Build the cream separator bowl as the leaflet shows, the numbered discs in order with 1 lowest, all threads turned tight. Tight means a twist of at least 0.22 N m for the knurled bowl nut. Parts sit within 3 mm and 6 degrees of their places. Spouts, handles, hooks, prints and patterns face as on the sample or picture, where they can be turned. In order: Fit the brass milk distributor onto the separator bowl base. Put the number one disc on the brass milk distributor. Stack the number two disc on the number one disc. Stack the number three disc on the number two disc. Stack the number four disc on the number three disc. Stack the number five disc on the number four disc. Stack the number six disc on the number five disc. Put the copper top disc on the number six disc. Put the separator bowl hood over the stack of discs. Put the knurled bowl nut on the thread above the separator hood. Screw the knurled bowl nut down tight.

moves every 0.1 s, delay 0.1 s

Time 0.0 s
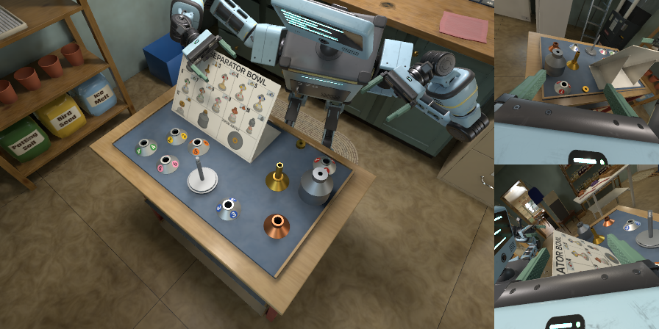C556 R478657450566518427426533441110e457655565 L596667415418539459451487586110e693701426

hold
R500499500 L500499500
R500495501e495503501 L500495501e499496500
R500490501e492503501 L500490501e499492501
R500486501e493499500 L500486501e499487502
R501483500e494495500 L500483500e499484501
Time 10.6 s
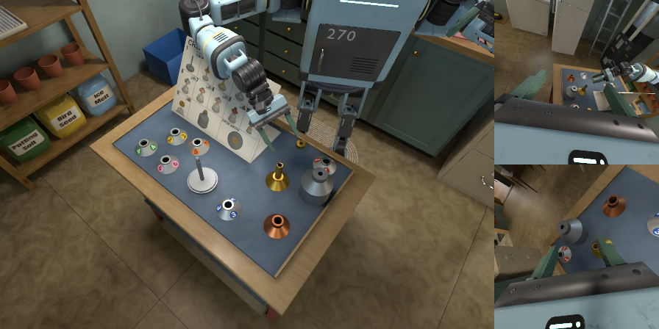C556 R526675385548573452413531461066e459630477 L618600389423539450441487580110e712635426

R500526494496493515500
R500526494497493514500
R499522494497494512500
R499515496498496509500
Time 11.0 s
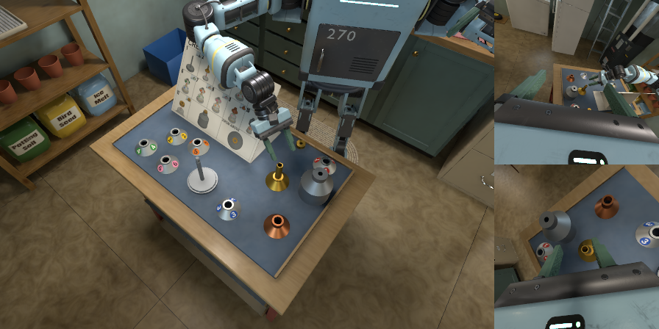C556 R526687383536580452414509450055e462632471 L618600389423539450441487580110e712635426

R500509498499498506500
R500504499
hold
hold
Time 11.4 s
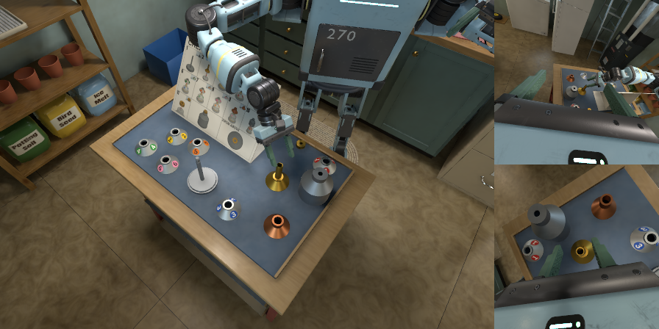C556 R526691382530582452415500447055e464633468 L618600389423539450441487580110e712635426

R499508501
R498516501
R498521501e501506499
R499520500e501505498
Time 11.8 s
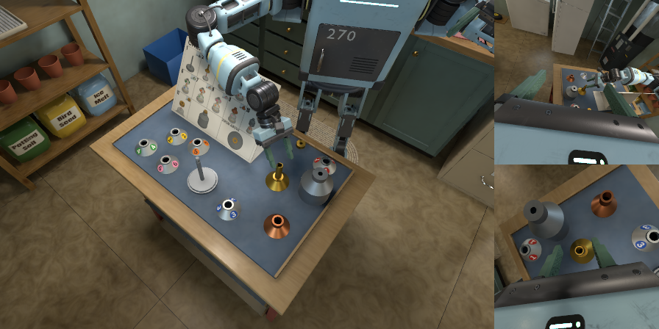C556 R526695382530583452415500447055e464635469 L618600389423539450441487580110e712635426

R500518500
R500515500
R500508500
hold
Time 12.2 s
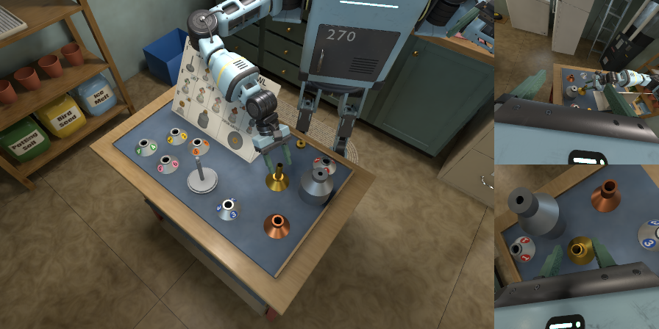C556 R525703382530582452415500447055e465638468 L618600389423539450441487580110e712635426

R500501500
R500500500500500500460
R500500500500500500460
R500500500500500500460
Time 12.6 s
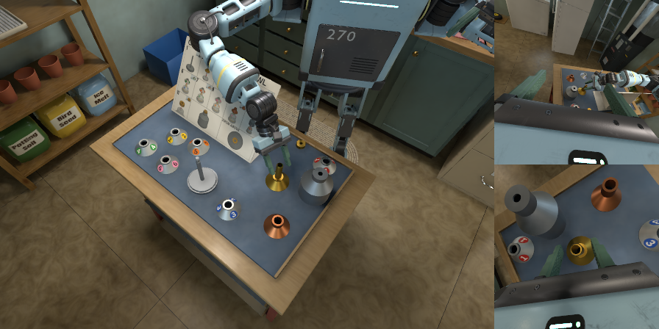C556 R525704382530582452415500447046e465638468 L618600389423539450441487580110e712635426

R500500500500500500469
hold
hold
R500499500
R499491500500501500500
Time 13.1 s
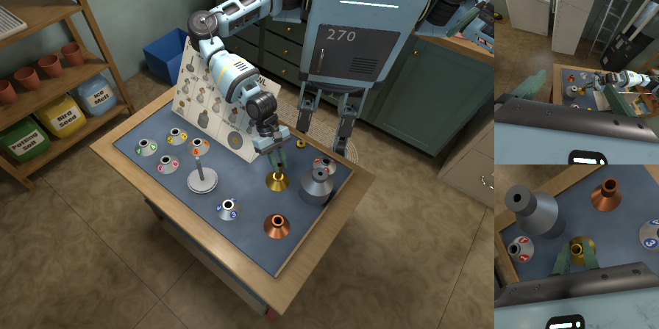C556 R525704382530582452415500447022e465638468 L618600389423539450441487580110e712635426

R497481499500502500500
R490472498500506500500
R482469498500511500500
R474470497500515500500
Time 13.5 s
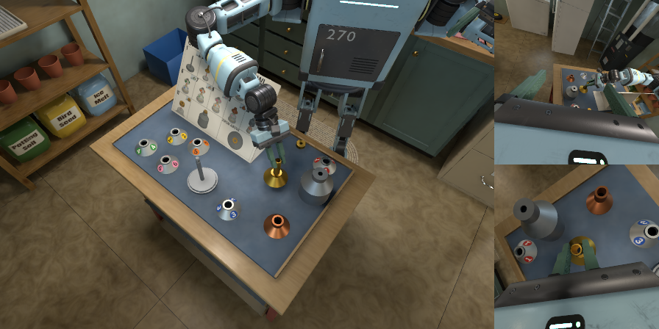C556 R522695382527583450412500453022e463635469 L618600389423539450441487580110e712635426

R471472496500518500500
R469474496500519500500e495487509
R469474496499519500500e495486509
R468474496499519500500
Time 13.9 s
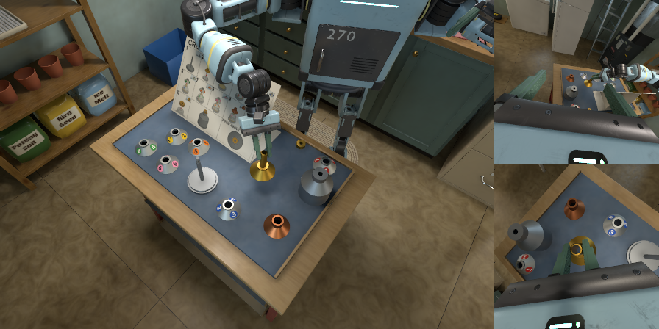C556 R509683380513582445402500478022e460630474 L618600389423539450441487580110e712635426

R469475497500519500500
R468473497500519500500
R469473497500519501500
R471475497500518501500
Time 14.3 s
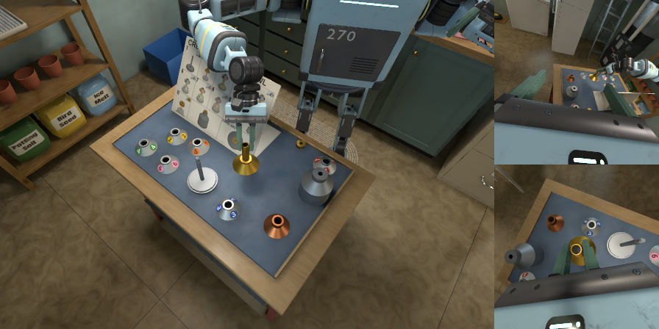C556 R495672379496582443400501507022e459625477 L618600389423539450441487580110e712635426

R473477498500516500500
R479482498500513500500
R486488499500509500500
R494494499
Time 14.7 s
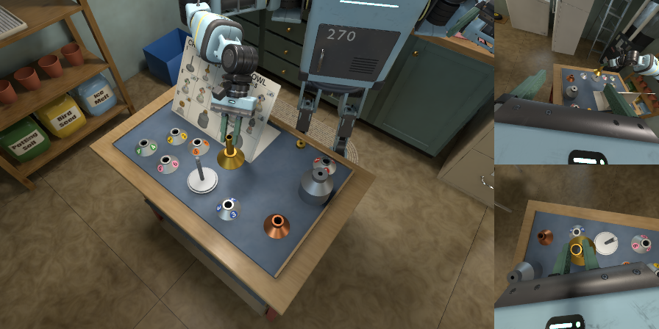C556 R485663378484582446404500529022e459622477 L618600389423539450441487580110e712635426

hold
hold
R492499502
R481499503
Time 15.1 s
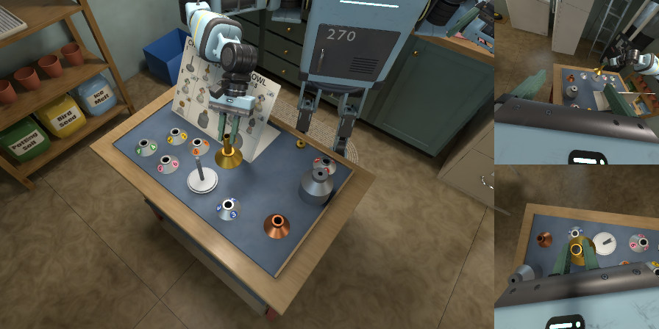C556 R483662378483582446405500531022e459621476 L618600389423539450441487580110e712635426

R469500504e494499514
R460501506e493499517
R456502506500500500500
R459508506
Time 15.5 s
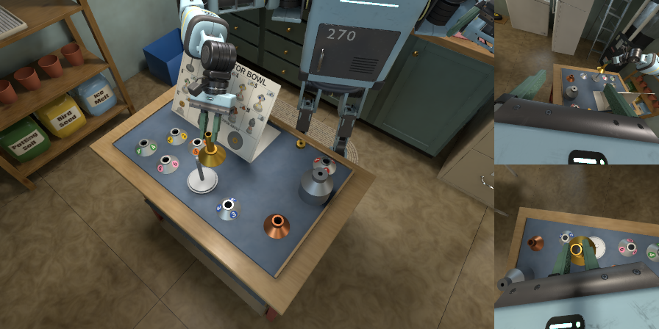C556 R466662380483583446405501531022e456622484 L618600389423539450441487580110e712635426

R473516504
R489522502
R498522501
R500516501
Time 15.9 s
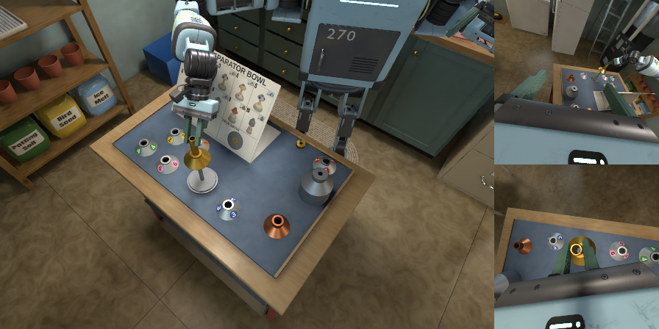C556 R459670381483583446405500531022e455624487 L618600389423539450441487580110e712635426

R500511500
R501511500
R501514500
R500519500
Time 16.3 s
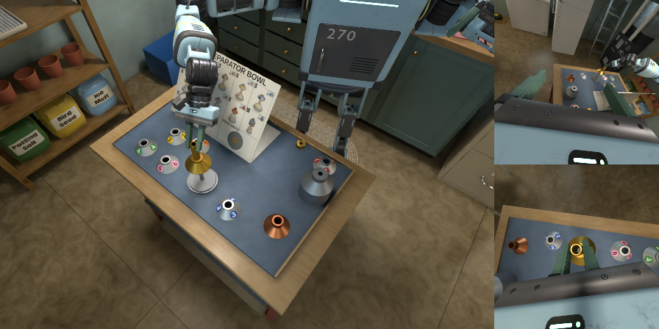C556 R459676381483583446405500531022e455626487 L618600389423539450441487580110e712635426

R500524501
R501527501
R500528500e501506496
R500527500
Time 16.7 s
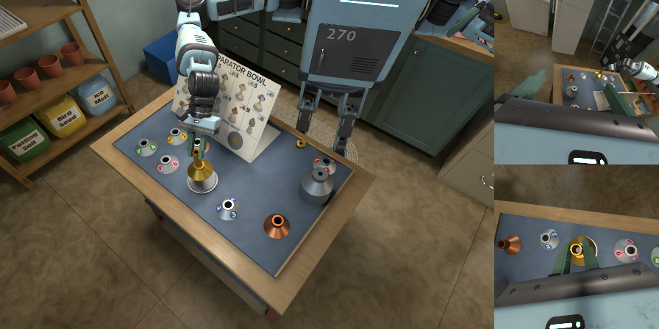C556 R459687381483583446405500531022e455630486 L618600389423539450441487580110e712635426

R500524501
R500520501
R500515500
R500511500
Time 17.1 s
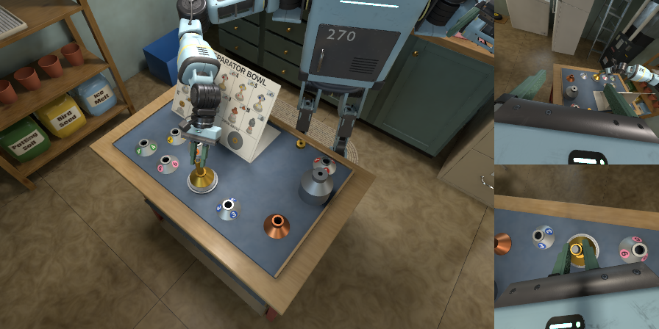C556 R459698381483582446405500531022e456633484 L618600389423539450441487580110e712635426

hold
hold
hold
R500500500501500500533
hold
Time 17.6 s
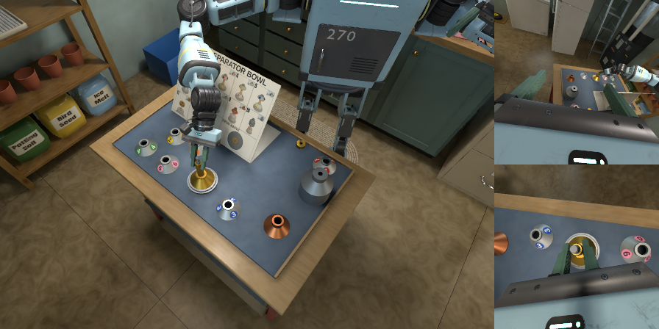C556 R459699381483583446405500531022e456634484 L618600389423539450441487580110e712635426

hold
hold
hold
hold
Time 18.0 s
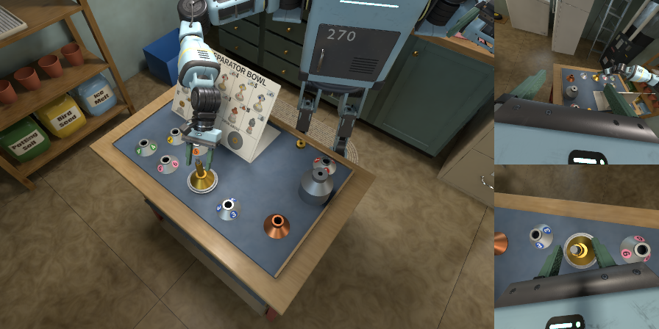C556 R459699381483583447405500531055e456634484 L618600389423539450441487580110e712635426

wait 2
Re500496499
Re500490498
Re501487496
Re501486496
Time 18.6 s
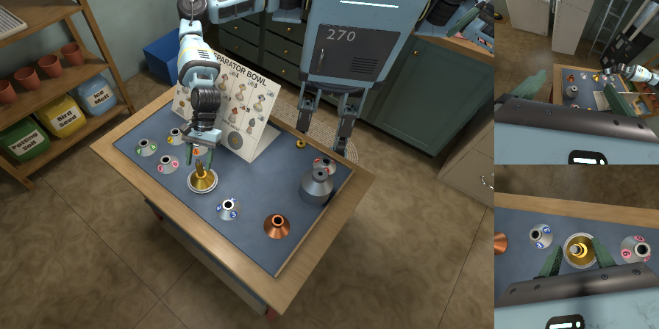C556 R459699381483583447405500531055e456632483 L618600389423539450441487580110e712635426

Re502486496
Re502486496
Re503485495
R500501501500500500500e503486494
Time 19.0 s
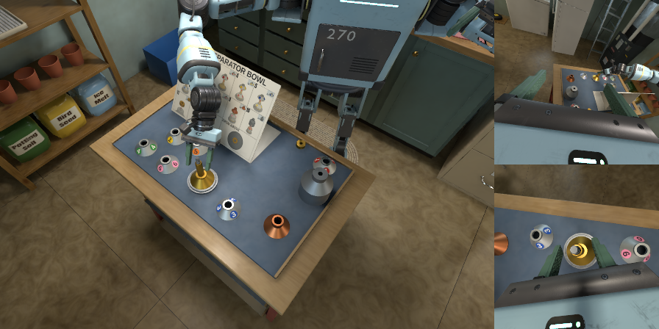C556 R459699381483583447405500531055e457626482 L618600389423539450441487580110e712635426

Re503485495
Re503488494
hold
hold
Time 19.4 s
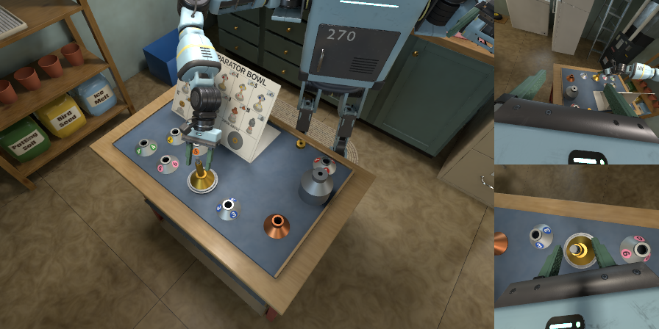C556 R459699381483583447405500531055e458620479 L618600388423539450441487580110e712635426

hold
hold
hold
R502492505
R505484510e493502517
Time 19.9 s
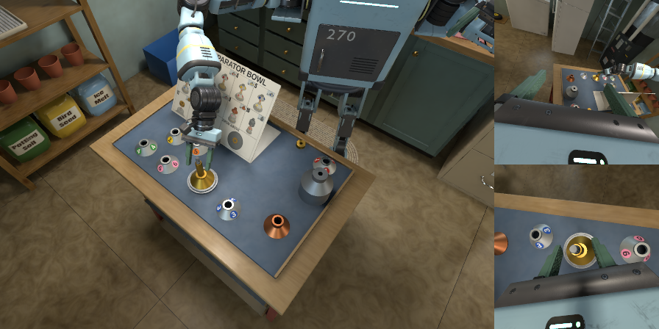C556 R459699381483583447405500531055e458619479 L618600389423539450441487580110e712635426

R513477514500501500500e491505521
R523477515e494502516
R536485508500502500500e500498501
R547492500500503500500e506495485
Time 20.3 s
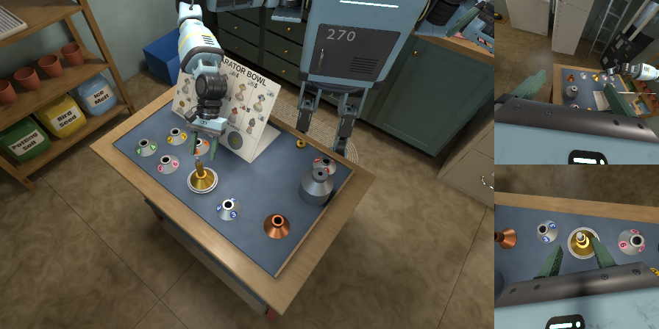C556 R465691387482583447405500532055e455620486 L618600389423539450441487580110e712636426

R553501497500503500500e511496474
R554501496500503500500e513496471
R554499496500502500500e516496469
R553501497500502500500e519498467
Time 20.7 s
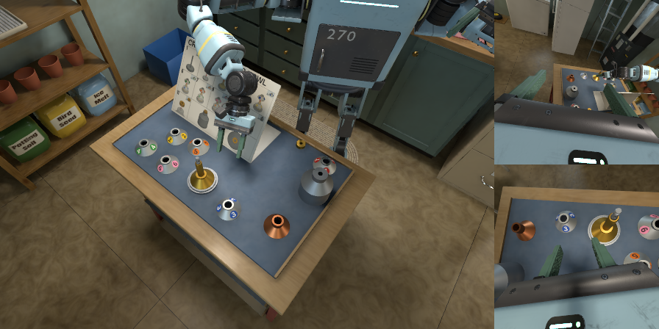C556 R490689386480583447407500536055e461618473 L618600388423539450441487580110e712636426

R553499496500503500500e523497466
R553501497500503500500e526498464
R553502498500503500500e529499465
R553505500500503500500e531502466
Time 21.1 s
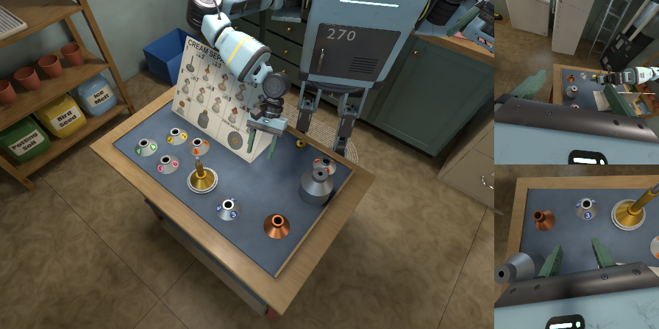C556 R510689385478582448408500540055e469617462 L618600389423539450441487580110e712635426

R553505502499503500500e534503467
R552511506500503500500e535508468
R550513508500502500500e536510472
R549516510500502500500e538512475
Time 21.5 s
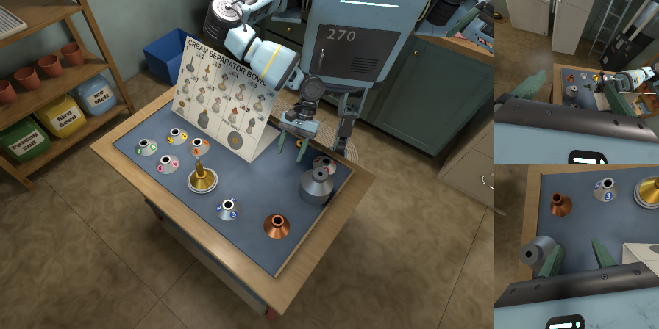C556 R536693386475582449410500544055e488620444 L618600388423539450441487580110e712635426

R547520513500503500500e540516477
R545523516500503500500e540519479
R541524517500503500500
R535523517
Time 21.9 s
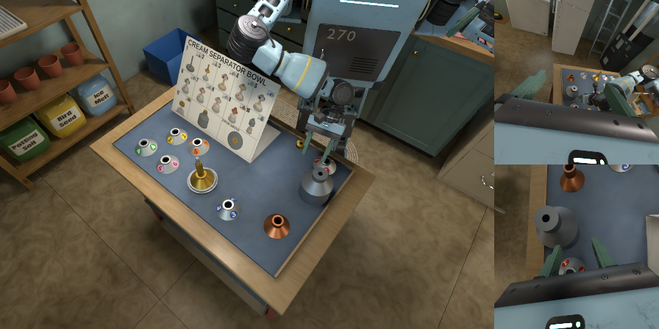C556 R554700391473582450412500548055e501626437 L618600389423539450441487580110e712635426

R526518514500501500500
R516513509499501500500
R508507504
hold
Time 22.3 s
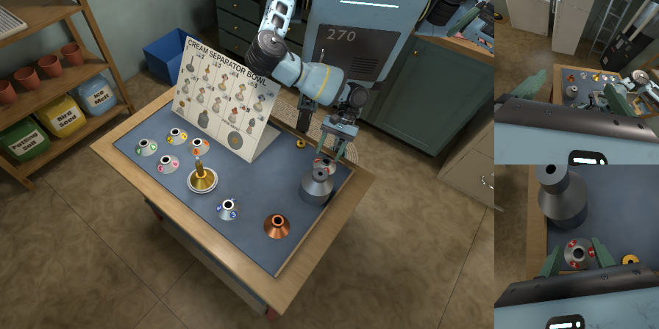C556 R566709397471582450414500550055e512633433 L618600389423539450441487580110e712635426

hold
hold
R500508501
R501516502
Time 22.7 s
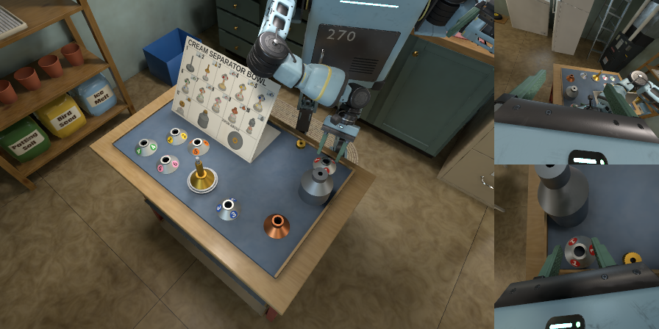C556 R567709397471582450413500550055e513634433 L618600389423539450441487580110e712635426

R502518501
R501515500
R500509501
R500504500
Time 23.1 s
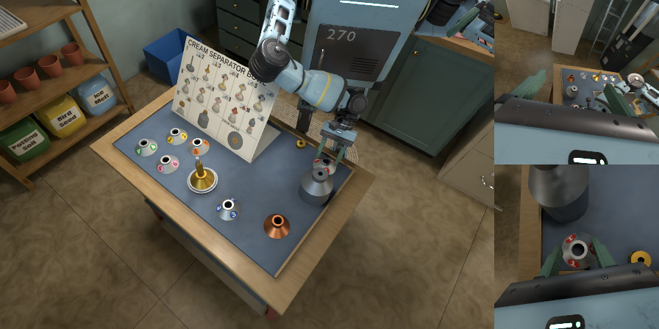C556 R567717398471582450414500550055e514638433 L618600389423539450441487580110e712635426

hold
hold
R500500500500500500460
R500500500500500500460
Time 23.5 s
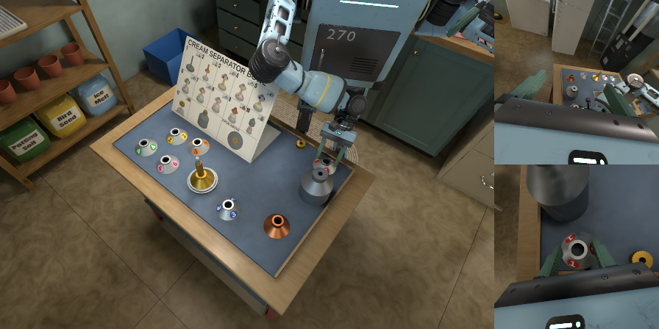C556 R568717398471582450413500550055e514639433 L618600389423539450441487580110e712635426

R500500500500500500460
R500500500500500500460
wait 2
R500498500
R500491501
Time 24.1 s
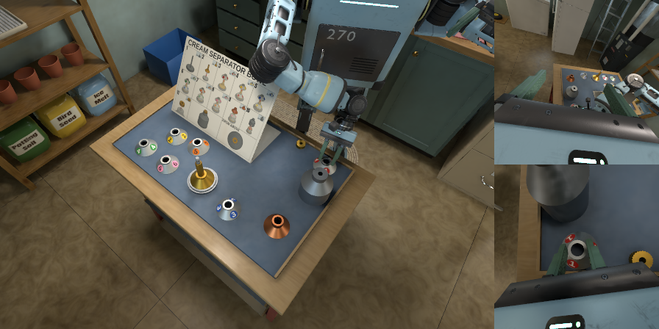C556 R567717398471582450413500550035e514639433 L618600389423539450441487580110e712635426

R498481501e496485500
R492470502500499500500e488476501
R486461504501498500500e479471504
R479458506501498500500e472470508
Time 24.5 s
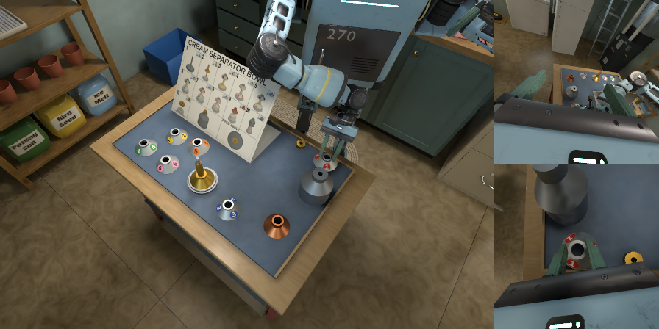C556 R566709398472582449413501549035e512633433 L618600389423539450441487580110e712635426

R475456506500497500500e468469513
R474456507500496500500e467469516
R473456507500497500500e467470519
R471458506500497500500e466473523
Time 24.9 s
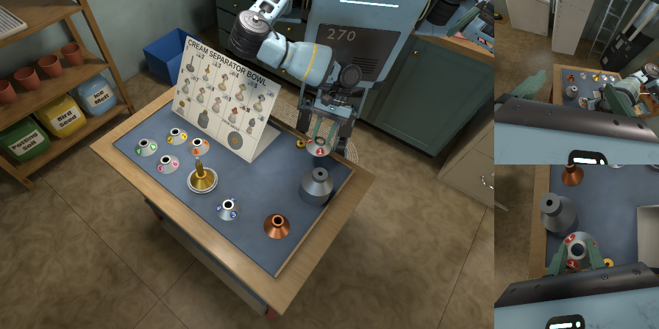C556 R555687402475582448410501544035e494616441 L618600389423539450441487580110e712636426

R468460504500496500500e464475528
R463465502501496500500e462481533
R459471499501496500500e461487537
R455478495500496500500e462494540
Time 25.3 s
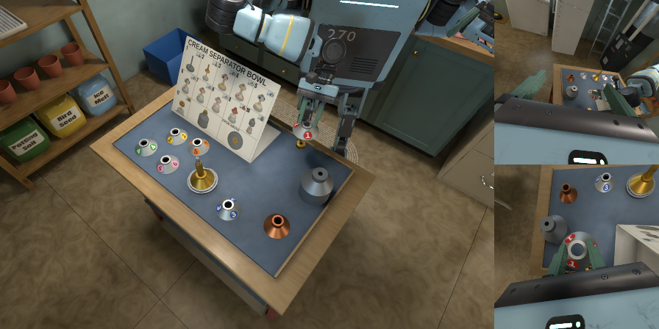C556 R542673403478582448408501540035e482609451 L618600389423539450441487580110e712636426

R452486493500496501500e464501540
R451494490500496501500e468506539
R451501488500496500500e472510537
R451505486499496500500e477512534
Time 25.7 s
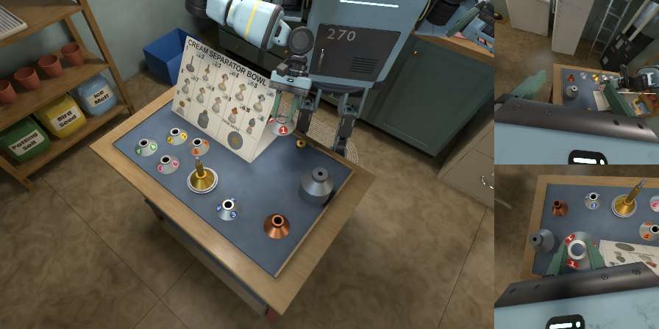C556 R521666401481582447406500534035e466609468 L618600389423539450441487580110e712635426

R451510486499496500500e481514530
R451510485500496500500e485512527
R451511485500497500500e489511522
R452509485499497501500
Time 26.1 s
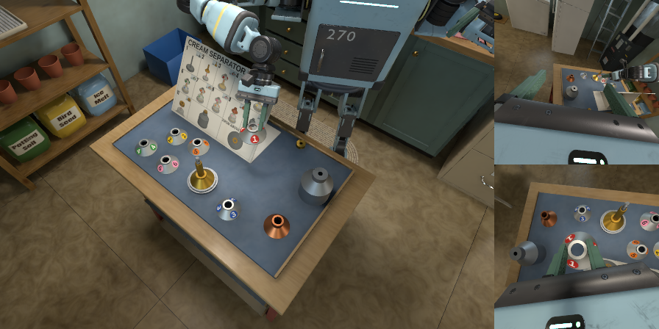C556 R499669394485582445404500528035e458614482 L618600389423539450441487580110e712636426

R452512486500496501500
R452511486500496500500
R452510486500497500500
R455509486500497500500
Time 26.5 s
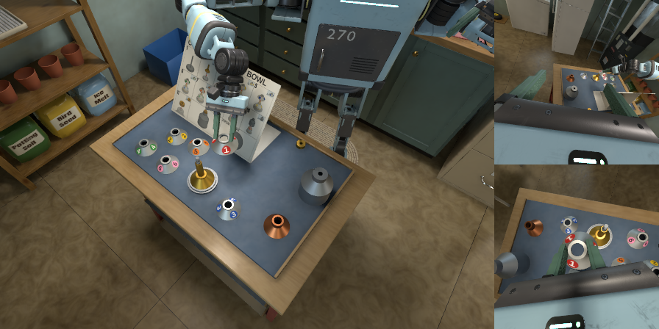C556 R478674388487582444403500523035e455618489 L618600389423539450441487580110e712635426

R459508487499497500500e500502500
R469506491499497501500
R480503494
R490502497
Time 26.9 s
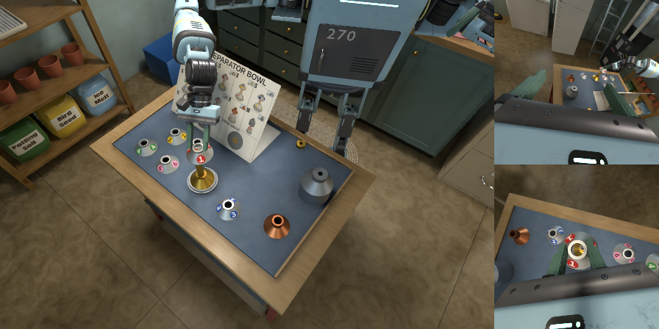C556 R460678383490582443402500518035e454620489 L618600389423539450441487580110e712635426

hold
hold
hold
R503508499
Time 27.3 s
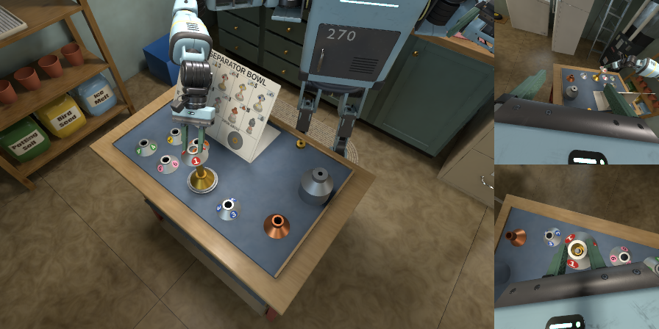C556 R458678382489582443402500518035e454620489 L618600389423539450441487580110e712635426

R505517498
R504526499
R502529499
R501526500
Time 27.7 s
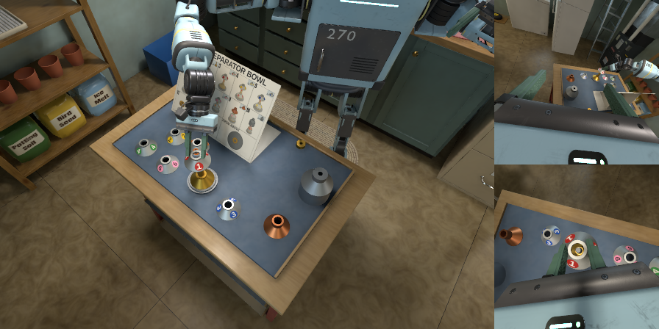C556 R459687381489582443402500518035e455622487 L618600389423539450441487580110e712635426

R500519500
R500516501
R500517500
R500523500e502505493
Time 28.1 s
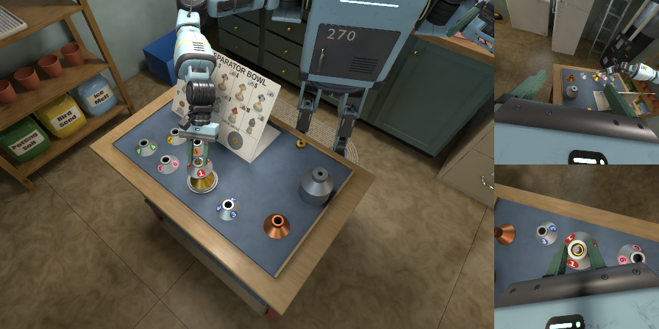C556 R459695381489582443402500518035e455626485 L618600389423539450441487580110e712635426

R500527500e503506492
R500527500
R500522500
R501518501
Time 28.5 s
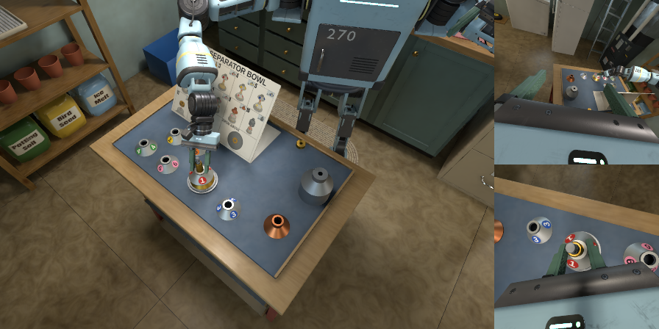C556 R459707381489582443402500518035e456629482 L618600389423539450441487580110e712635426

R500511500
R499505500
hold
hold
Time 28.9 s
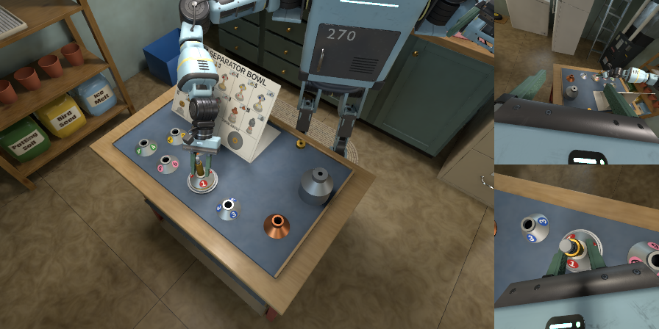C556 R459710381489581443402500518035e457631481 L618600389423539450441487580110e712635426

R500502501501500500519
hold
hold
hold
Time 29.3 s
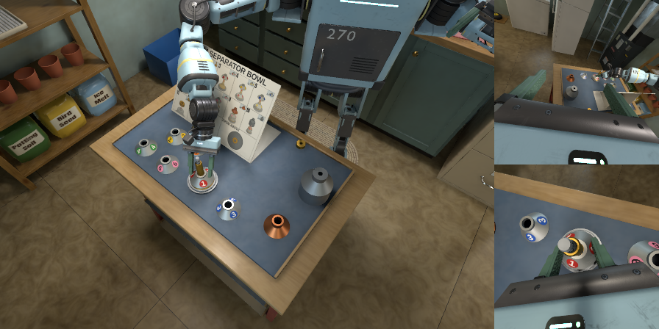C556 R459711381490582443402500518054e457631481 L618600388423539450441487580110e712635426

R500498501
R501491505
R502484511
R500479518500503499500
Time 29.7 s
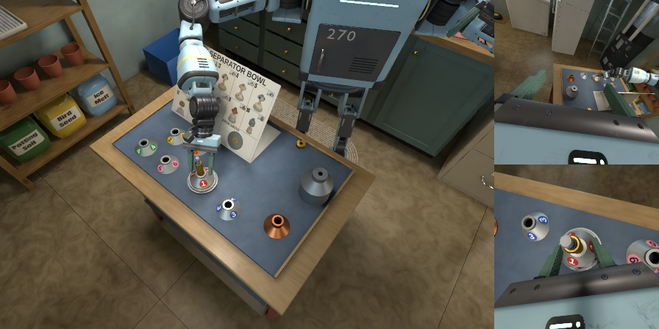C556 R459708383489582443402500518054e457631482 L618600388423539450441487580110e712635426

R497478523500507499500
R492487522500512500500
R488498519500516500500
R486503518500518500500
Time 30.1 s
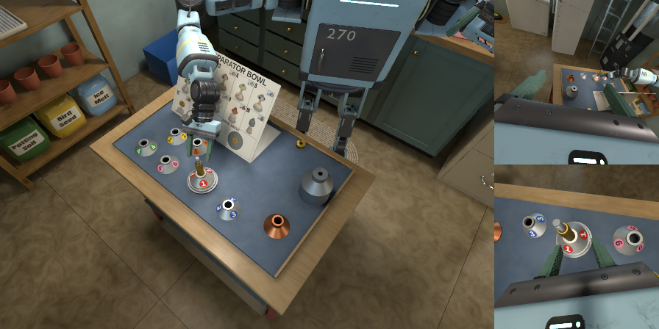C556 R457702392482582445405500531054e453628492 L618600389423539450441487580110e712635426

R485504518500519500500
R485504519500519500500e499499505
R485503519501518500500
R485503518500518500500
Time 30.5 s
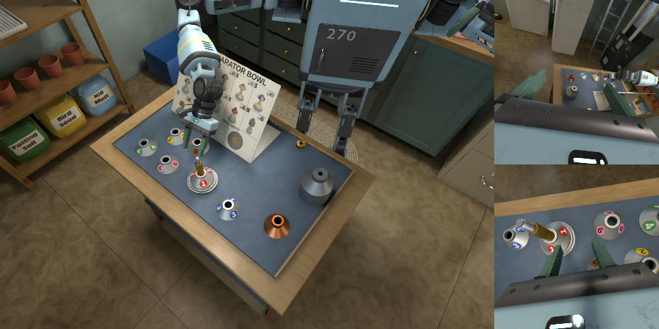C556 R451703400468582452417501556054e452629496 L618600389423539450441487580110e712635426

R486505519500519500500
R486504519500519501500
R486503519501518501500
R486504520501518500500
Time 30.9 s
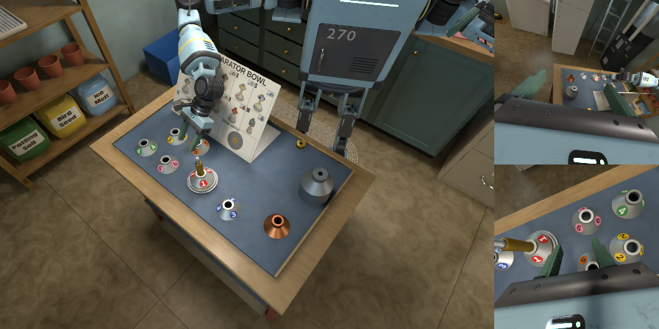C556 R444705409455582463437500577054e452630498 L618600389423539450441487580110e712635426

R486504520500519500500
R486504519500519500500
R486504519500519500500
R486503520500519500500
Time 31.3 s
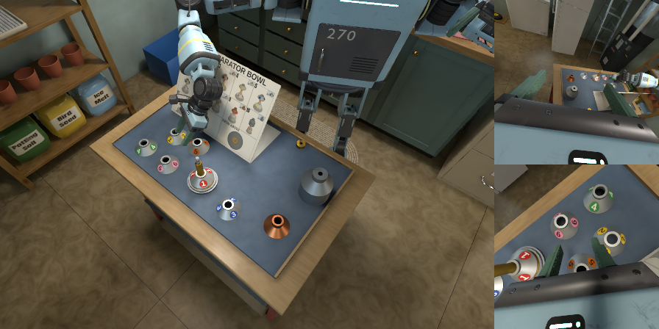C556 R438706417447582477461500592054e452631499 L618600389423539450441487580110e712635426

R487503520500518500500
R487503520500518500500e500498499
R487504520500518500500
R488503518500518500500
